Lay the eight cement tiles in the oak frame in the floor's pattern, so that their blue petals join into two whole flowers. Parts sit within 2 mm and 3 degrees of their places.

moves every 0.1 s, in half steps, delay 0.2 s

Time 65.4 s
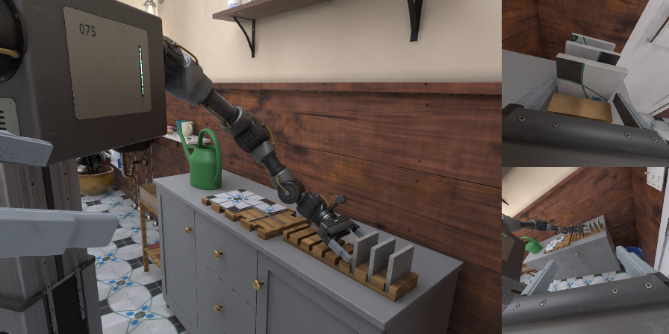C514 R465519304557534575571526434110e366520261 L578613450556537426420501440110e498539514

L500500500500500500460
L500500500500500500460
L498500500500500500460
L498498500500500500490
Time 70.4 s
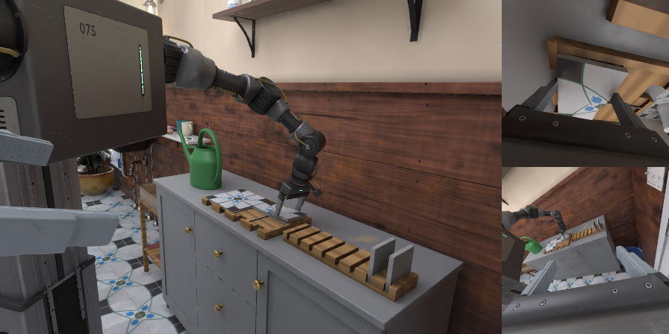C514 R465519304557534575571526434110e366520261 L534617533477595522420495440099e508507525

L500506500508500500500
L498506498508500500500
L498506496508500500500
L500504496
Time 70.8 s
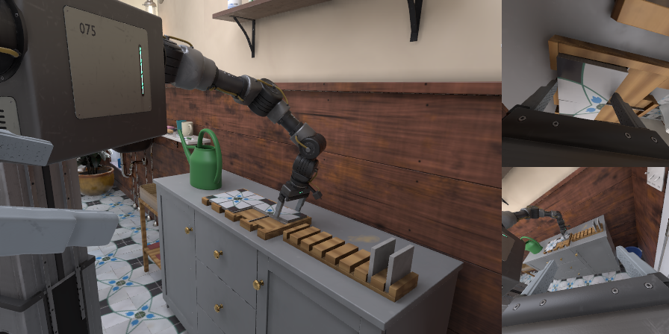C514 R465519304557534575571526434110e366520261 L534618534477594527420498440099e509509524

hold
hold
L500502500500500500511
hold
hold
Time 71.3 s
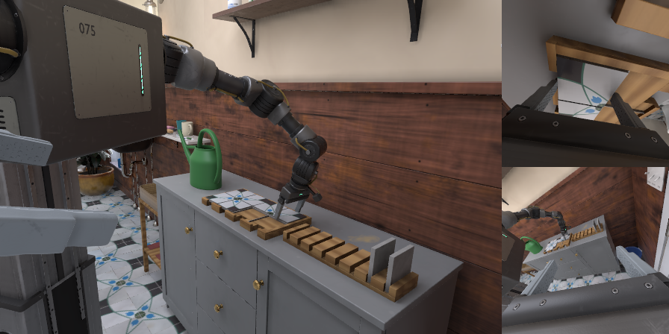C514 R465519304557534575571526434110e366520261 L534619534478593529420500440099e510509523

hold
L500494498498500500500
L504480490494500496500
L511466480490500492500
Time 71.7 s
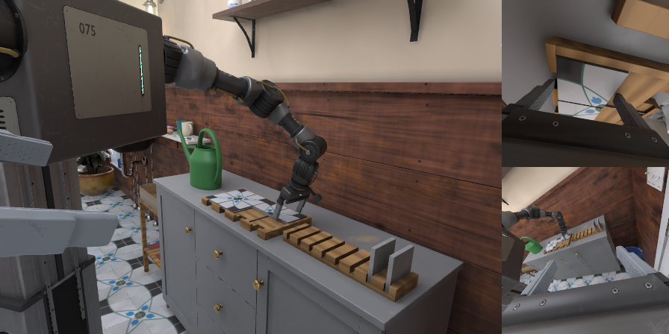C514 R465519304557534575571526434110e366520261 L534618533477593529420499440110e509509523

L517466467483500487500
L524470453477500483500
L534472437473500479500
L543474422469498477500
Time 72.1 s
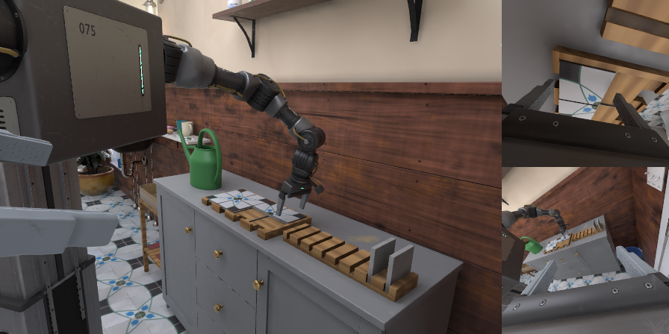C514 R464519304557534575571526434110e366520261 L538612526486597518420500440110e505503530

L547476414467498477500
L549480410467500477500
L550484406469500477500
L552486402469500475500
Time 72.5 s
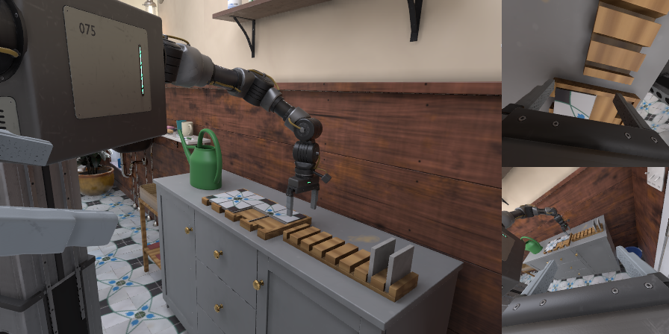C514 R465519304557534575571526434110e366520261 L547607509503600495420499440110e501500535

L552488400467500475500
L552490402467500475500
L552492402469500475500
L552494406469500475500e507524486
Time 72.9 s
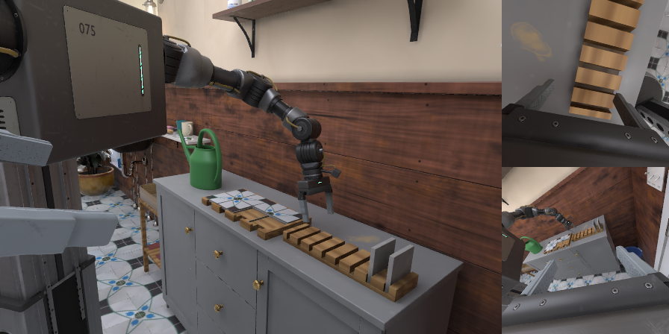C514 R465519304557534575571526434110e366520261 L558604488520594473420500440110e501503534

L549496412469500477500e507528484
L545500416467500477500e505536482
L541502424467500475500
L537504430469500475500
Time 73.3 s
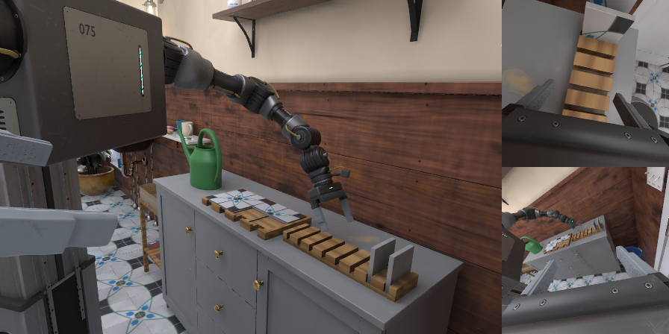C514 R465519304557534575571526434110e366520261 L569603468535581453420499440110e503509531

L534506437469498475500
L532508441469498475500
L528512449469500475500
L522514457471500477500
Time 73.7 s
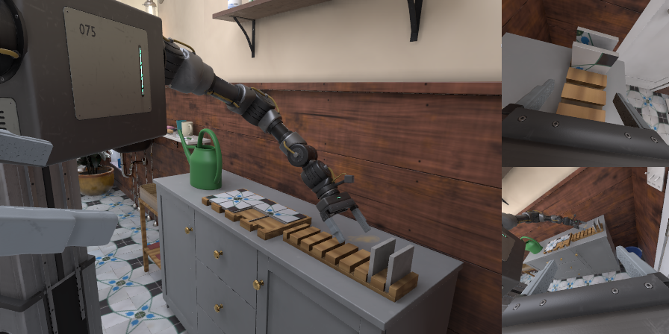C514 R465519304557534575571526434110e366520261 L577603454548561437420500440110e503520525

L517518469477500481500
L511520478481498485500
L506520488488498490500
L502518494494500494500
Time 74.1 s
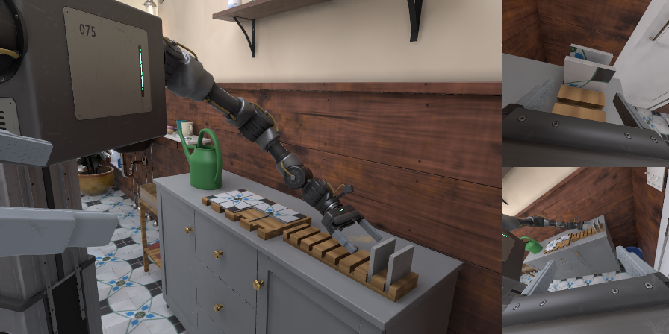C514 R465519304557534575571526434110e366520261 L581607447555541427420500440110e501533517

L500512498
L500506498
hold
hold
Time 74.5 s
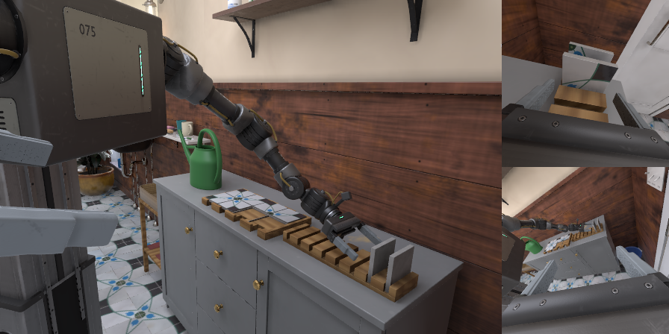C514 R465519304557534575571526434110e366520261 L581609446556538426420500440110e500537514

L511510486498498500500
L525518471498498498500
L525518467
L519510477
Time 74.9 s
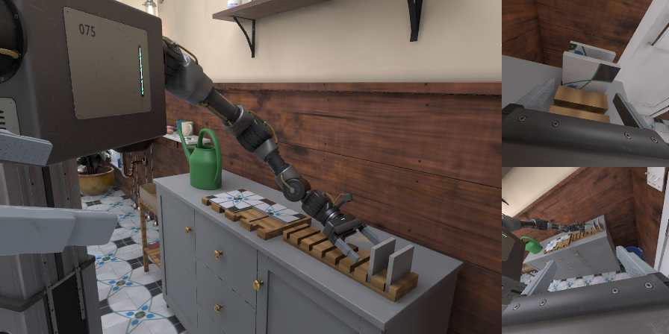C514 R464519304557534575571526434110e366520261 L583611443557537426421500439110e501539509

L510506488
hold
hold
hold
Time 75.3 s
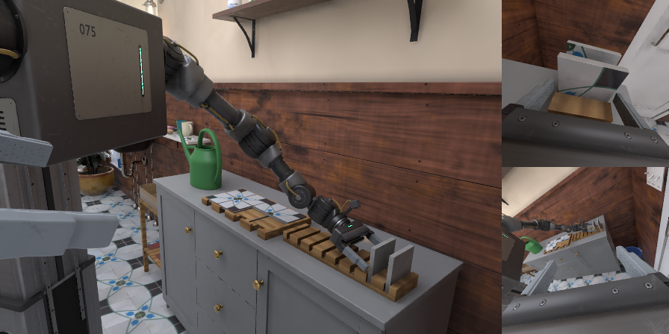C514 R465519304557534575571526434110e366520261 L586613440557537426421500439110e503541505

L500500500500500500460
L500500500500500500460
L500500500500500500460
hold
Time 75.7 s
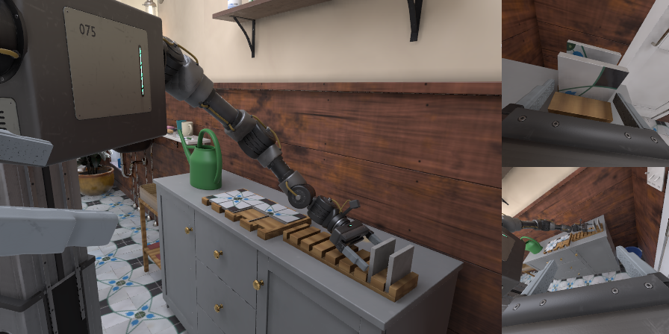C514 R465519304557534575571526434110e366520261 L586613440557537426421500439109e503541505

L500498500500500500490
L500498500500500500490
L500496500500500500490
L500486500
